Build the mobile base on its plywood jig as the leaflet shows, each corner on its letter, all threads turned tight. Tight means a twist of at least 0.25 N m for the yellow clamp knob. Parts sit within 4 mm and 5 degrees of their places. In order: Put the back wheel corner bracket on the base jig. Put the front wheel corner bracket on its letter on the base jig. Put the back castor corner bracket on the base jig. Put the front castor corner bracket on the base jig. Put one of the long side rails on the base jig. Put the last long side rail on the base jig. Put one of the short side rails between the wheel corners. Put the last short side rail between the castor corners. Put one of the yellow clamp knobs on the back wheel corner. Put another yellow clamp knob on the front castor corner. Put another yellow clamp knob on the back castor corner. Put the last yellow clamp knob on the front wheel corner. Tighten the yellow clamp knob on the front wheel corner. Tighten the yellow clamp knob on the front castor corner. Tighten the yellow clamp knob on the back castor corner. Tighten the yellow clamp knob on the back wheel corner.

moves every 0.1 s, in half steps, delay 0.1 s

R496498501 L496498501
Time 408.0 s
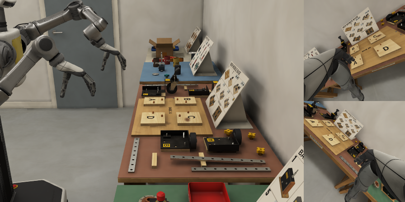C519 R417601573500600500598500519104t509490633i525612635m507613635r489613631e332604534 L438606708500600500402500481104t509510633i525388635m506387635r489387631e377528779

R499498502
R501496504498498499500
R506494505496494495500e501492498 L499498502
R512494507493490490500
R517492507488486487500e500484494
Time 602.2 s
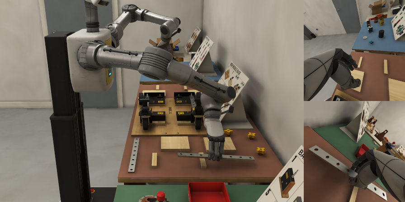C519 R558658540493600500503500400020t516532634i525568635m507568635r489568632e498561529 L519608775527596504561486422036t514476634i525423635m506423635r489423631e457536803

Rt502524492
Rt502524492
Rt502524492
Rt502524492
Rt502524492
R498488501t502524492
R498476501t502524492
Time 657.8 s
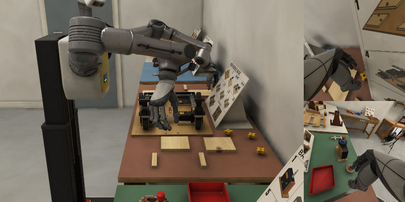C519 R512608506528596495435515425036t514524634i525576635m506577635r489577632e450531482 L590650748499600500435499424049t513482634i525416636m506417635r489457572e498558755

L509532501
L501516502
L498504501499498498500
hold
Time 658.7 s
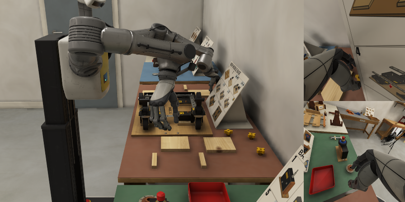C519 R512608506528596495435515425036t514524634i525576635m506577635r489577632e450531482 L592657749500600500435500424049t513482634i525416636m506417635r489457572e502564752

L496528499502502499500t500497500i500502500m500502500
L496528501t500502500i501500500m501500500
L496520501t500501500
L498510501r499500500
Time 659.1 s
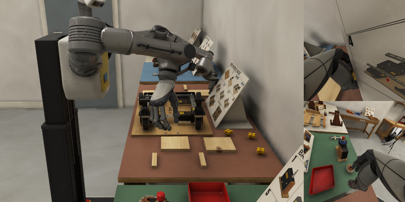C519 R512608506528596495435515425036t514524634i525576635m506577635r489577632e450531482 L592662749500600500435500424044t514479634i525419636m507419635r490457571e503567751

L498502499
Li499500500
hold
hold
Lt501497500i500504500m500503500
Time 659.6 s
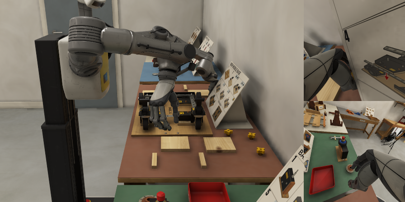C519 R512608506528596495435515425036t514524634i525576635m506577635r489577632e450531482 L592664749500600501435500424046t514480634i525418636m507418635r489457571e503568751

Lt501495500i500506500m500505500
Li500506500
Lt501496500i500506500m500505500
Lt501497500i500506500m500505500
Lt501497500i500506500m500505500
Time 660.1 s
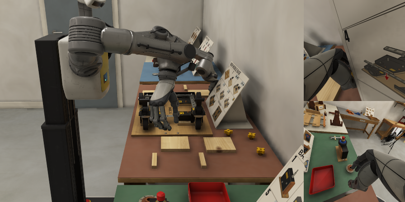C519 R512608506528596495435515425036t514524634i525576635m506577635r489577632e450531482 L592664749500600501435500424035t514475634i525425636m507423635r489457571e503568751

Lt501497500i500506500m500505500
Lt501496500i500506499m500505500
Lt500501500i500501499m500505500
Lm500502500
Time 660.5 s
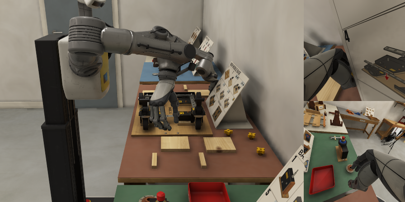C519 R512608506528596495435515425036t514524634i525576635m506577635r489577632e450531482 L592664749500600501435500424027t515473634i526431636m507430635r489457571e503568751

Lt501491498i499505499m499502499r500500499
Lt502481496i499509498m499505498r500500497
Lt502476493i499512497m499508496
Lt502478494m500509496r500500497
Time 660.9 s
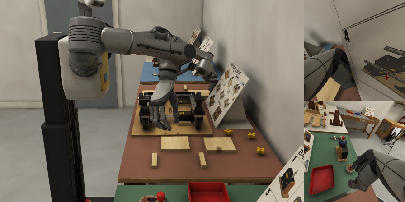C519 R512608506528596495435515425036t514524634i525576635m506577635r489577632e450531482 L592664749500600501435500424024t515472634i526432635m507431635r489457570e503568751

L498496501t502479494i498513496m500510496r500500497
L498490501t502479494r500500497
L498478501t502479494r500500497
L498468499t502478494r500499497
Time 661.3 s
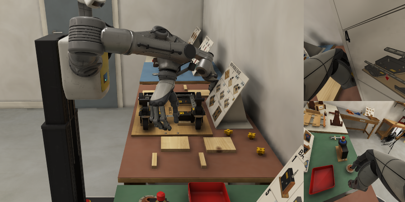C519 R512608506528596495435515425036t514524634i525576635m506577635r489577632e450531482 L592663749500600501435500424023t515472634i526433635m507431635r489457566e503567751

L498466499t502478494r500499497
L498470501t502478494r500499497
L498480501t502478493
L498490501t502478493r500499498
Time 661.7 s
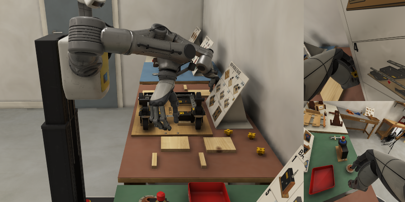C519 R512608506528596495435515425036t514524634i525576635m506577635r489577632e450531482 L592657749500600501435501424023t515472634i526433635m507431635r489456563e502564752

Lt502478494
Lt502479494r500498499
Lt502479494
Lt502478494
Lt502478494
Lt502478494
Lt502478494
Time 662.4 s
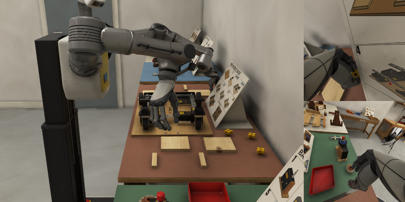C519 R512608506528596495435515425036t514524634i525576635m506577635r489577632e450531482 L592656749500600501435500424023t515472634i526433635m507431635r489453560e502563752

L496492499t502478494
L496478499t502478494
L482462497499496498500t502478494
L462450493499492498500t502478494
L442452488500490500500t502478494
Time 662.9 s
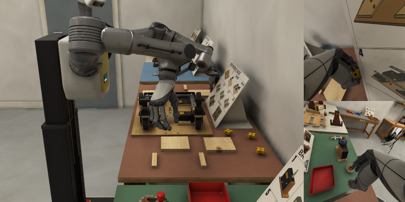C519 R512608506528596495435514425036t514524634i525576635m506577635r489577632e450531482 L591653748500600500436501424023t515472634i526433635m507431635r489453560e500561754

L427462487498488501500t502478494m499509497
L420474485498486501500t502478494
L416484484499486502500t502478494
L415490482499486502500t502478494e472476517
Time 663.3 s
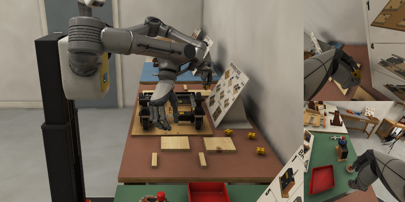C519 R512608506528596495435515425036t514524634i525576635m506577635r489577632e450531482 L578645746502600500442501418023t515472634i526433635m507431635r489453560e492553760

L411494483499484502500t502478494
L420494485501486502500t502478494
L440496489501488502500t502478494
L462498493t502478494
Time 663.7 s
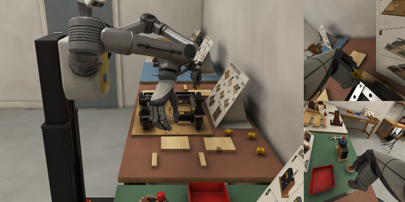C519 R512608506528596495435515425036t514524634i525576635m506577635r489577632e450531482 L561643742502600500451501413023t515472634i526433635m507431635r489453560e486549764

Lt502478494i498513496
L494500500t502478494
Lt501478494
Lt501478494
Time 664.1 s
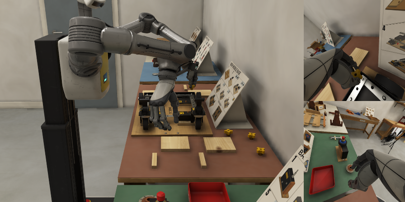C519 R512608506528596495435515425036t514524634i525576635m506577635r489577632e450531482 L556643741501600500453500412023t515472634i526433636m507431635r489453560e484548765

Lt501478494
Lt501478494
Lt501478494
Lt501478494
Lt501478494
Lt501478494
Lt501478494
L498502499502502499500t501478494
L499510498504502501500t501478494
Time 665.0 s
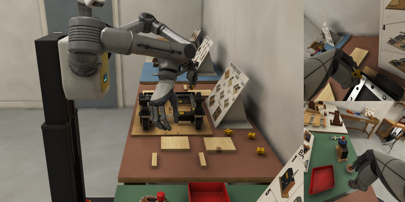C519 R512608506528596495435515425036t514524634i525576635m506577635r489577632e450531482 L556643741501600500453501412023t515472634i526433636m507431635r489453560e484548765

L499520498t501478494
L500524500t501478494
L498522501t501478494
L496518501t501478494
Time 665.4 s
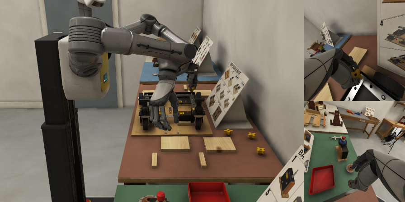C519 R512608506528596495435515425036t514524634i525576635m506577635r489577632e450531482 L556648741500600502452502412023t515472634i526433636m507431635r489453560e486550764

L496516501t501478494
L498512501500510500500t501478494
L499504498499526498500t501478494
L499500498499544498500t501479494
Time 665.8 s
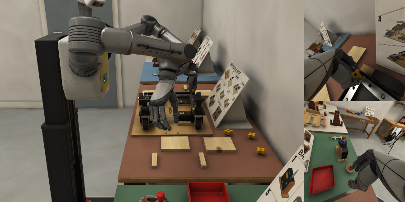C519 R512608506528596495435515425036t514524634i525576635m506577635r489577632e450531482 L556651741500600502448502414023t515472634i526433636m507431635r489453560e487552764

L499502498500556500500t501479493
L499500498500564500500t501479494
L499500498500566500500t501478494
L499500498499562498500t501478494e463488517
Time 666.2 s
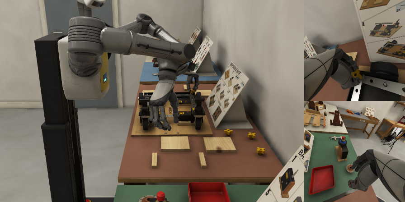C519 R512608506528596495435515425036t514524634i525576635m506577635r489577632e450531482 L557651741501600502419502442023t515472634i526433636m507432635r489453560e480550768

L498500499499552498500t501478494m500508497
L498500499499538498500t501478494
Lt501478494
Lt501478494
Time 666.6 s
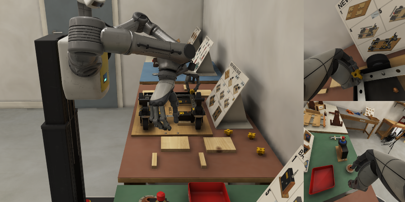C519 R512608506528596495435515425036t514524634i525576635m506577635r489577632e450531482 L557651741502600501404502472023t515472634i526433636m507432635r489453560e473548771

Lt501478494
Lt501478494
Lt501478494
Lt501478494
Lt501478494
Lt501478494
Lt500489498i499507498m499504499
Lt500501500i500501500m500501500
Li500499500m500499500
hold
Lt500500499i500499500m500499500
Lt500501500i500499500m500499500
Lt499504500i500495500m500494500
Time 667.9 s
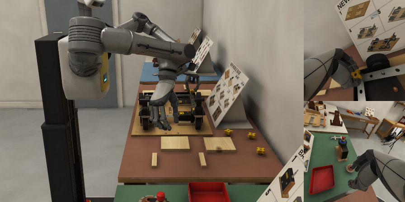C519 R512608506528596495435515425036t514524634i525576635m506577635r489577632e450531482 L557651741502600501404502471028t514474634i526431636m507430636r489453560e473548772

Lt499508500i500488499m500490499r500502505
Li500488500m500489500r500503507
Lt499504500r500503507
Lt500499500m499497500r500501506
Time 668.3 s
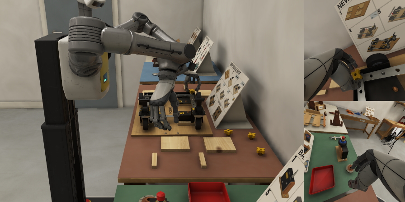C519 R512608506528596495435515425036t514524634i525576635m506577635r489577632e450531482 L557651741502600501404502471046t513481634i526420635m507420635r489456566e473548772

hold
L498492501r500500503
L498480501
L498468501
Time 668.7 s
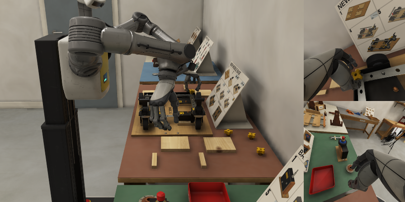C519 R512608506528596495435515425036t514524634i525576635m506577635r489577632e450531482 L557650741502600501404502471046t514480634i526418636m507418635r489457571e473548772

L498462499
L498470499
hold
hold
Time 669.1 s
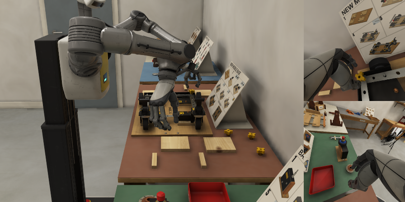C519 R512608506528596495435515425036t514524634i525576635m506577635r489577632e450531482 L557644741502600501404503471046t514480634i526418636m506418635r489457571e470545772

hold
hold
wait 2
Rt499497501i500506501m500502500r500499499
Rt498486502i501516502m500511501r500486493
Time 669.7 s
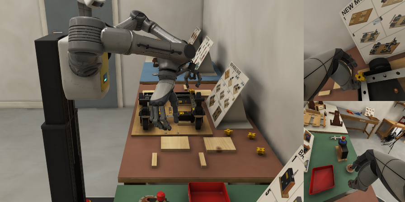C519 R512608506528596495435515425037t514524634i525577636m506577635r489577631e450531482 L557644741502600501404502471046t514480634i526418636m506418635r489457571e470545772

Rt496478501i501528501m500524501r500471475
Rt495471498i501528499m500527501r500468454
Ri500517498m500525499r501481449
Rt498487498i500509498r501495467
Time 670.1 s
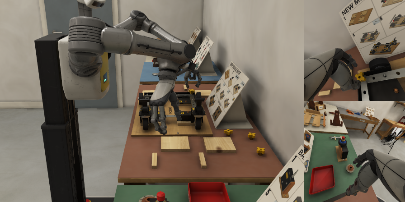C519 R512608506528596495435515425090t510499635i526607636m506602637r488544595e450531482 L557644741502600501404502471046t514480634i526418636m506418635r489457571e470545772

Rt499495499r501500489
Rr500501496
R500500500t501504501i500498501m500499500 L498496501
R508502506498494501500t501507501i500494501m500495500 L498486499
R521508514497486503500t502510501i500491501m500491500 L496472499
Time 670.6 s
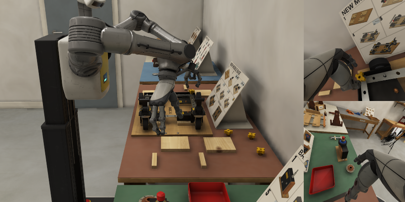C519 R512608506528596495435515425104t509491633i526612635m506613636r489544572e450531482 L557644741502600501404502471046t514480634i526418636m506418635r489457571e470545772

R546516528494474506500t502510500i500490500m500489500 L482450501
R567524540490462507500t502509500i500490500m500489500 L466434506
R583528552490452507500t501509500i500491500m500489500 L450428509
R590532556490448507500t502509500i500490500m500489500e602494555 L436432509
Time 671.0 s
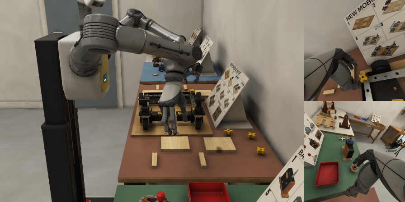C519 R521611511525597495449509415080t511504634i526599636m506601636r489544571e462529487 L553635741503600501404503471046t514480634i526418636m506418635r489457571e463542774

R595532557490446509500t502510500i500491500m500489500 L426436510498498501500
R592532556490444509500t502509500i500491500m500494500 L422438511
R592532556490444507500t500502500i500497500m500495500 L417442510500498500500
R594534555492444507500t500502500i500496500m500496500 L413442510
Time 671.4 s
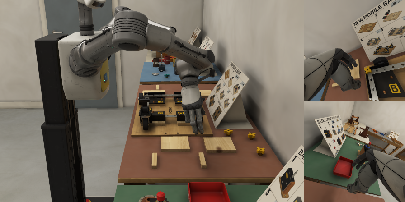C519 R540618523519598496484499401057t513515634i526588636m506588636r489544571e482529498 L540622743503600501405503470046t514480634i526418636m506418635r489457571e444538777

R595534557492444507500i500498499m500498499 L413444510500498500500
R594532555494444506500t500509499i499494499m500496499r500500498e562516554 L419450508e401508497
R594532555495444506500t500501500i500499500m500499500r501500500 L439462506
R596534554496444507500t500504500i500498500m500497500 L459474504498500501500
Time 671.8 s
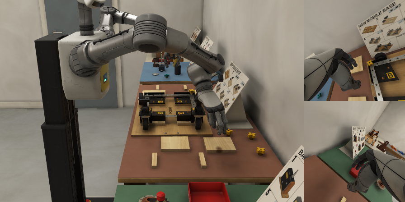C519 R560626534514599497523494403050t513518634i526583635m506584635r489544571e496532508 L523611746504600501405504469046t514480634i526418636m506418635r489457571e422538778

R598534554496444507500t500497500i500502500m500501500r500500501 L480486502
R596534554495444506500i500501500
R594532553497446505500
R589530550499448504500
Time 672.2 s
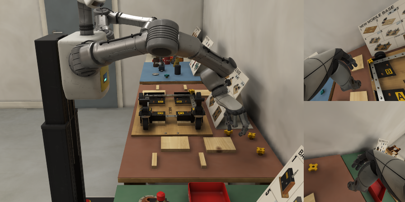C519 R580633546508600498559494420049t513519634i525583635m506583635r489544571e506538518 L518607746504600500405504469046t514480634i526418636m506418635r489457571e415539777

R583528546501450504500
R575530540501454504500
R570534539501458504500
R567540536501460502500
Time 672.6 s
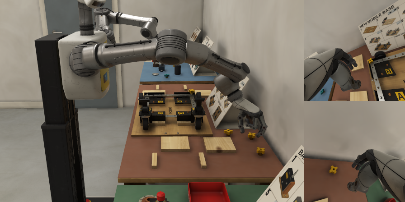C519 R599641557502600499585498448050t513518634i525584636m506584635r489544571e514550527 L518607747504600500405504469046t514480634i526418636m506418635r489457571e415539777

R558550533502466501500
R547556525502472499500
R529552514502482499500
R511538503
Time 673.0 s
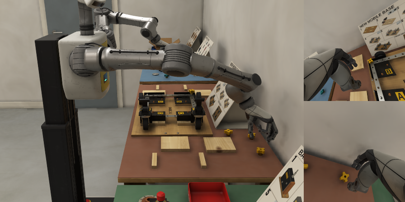C519 R611652564499600499595501469050t513518634i525584636m506584635r489544571e518563534 L518607747504600500405503469046t514480634i526418636m506418635r489457571e415539777

R501520498501498498500
hold
hold
hold
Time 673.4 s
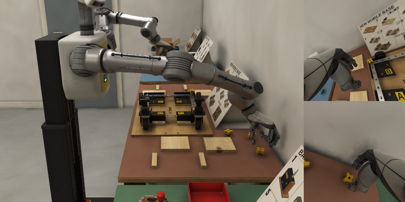C519 R612656564499600500596500471050t513518634i525584636m506584635r489544571e519566534 L518607747504600500405504469046t514480634i526418636m506418635r489457571e415539777

hold
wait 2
R497496497 L497496497
hold
R499498496
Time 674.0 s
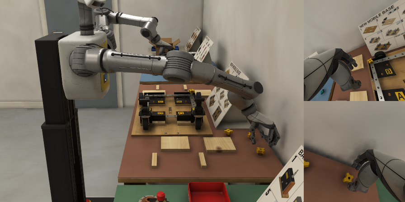C519 R612656564500600500596500470050t513518634i525584636m506584635r489544571e518565534 L518607746504600500405503469046t514480634i526418636m506418635r489457571e415539777

hold
hold
R496504499
R495512497
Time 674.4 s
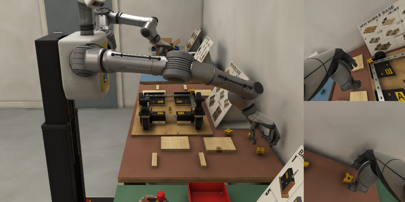C519 R612656564500600500596500471050t513518634i525584636m506584635r489544571e518566534 L518607746504600500405503469046t514480634i526418636m506418635r489457571e415539777

R495524497
R497528497
R498526499
R498520499
